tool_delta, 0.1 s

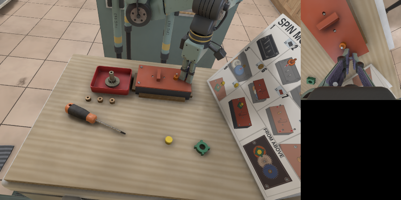R 159 437 470, 0 100 0, 55 0 83, 8. Base. Camera 516, 5 78 63, 100 -7 0

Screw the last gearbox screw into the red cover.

R499503500500500558492 B500500500
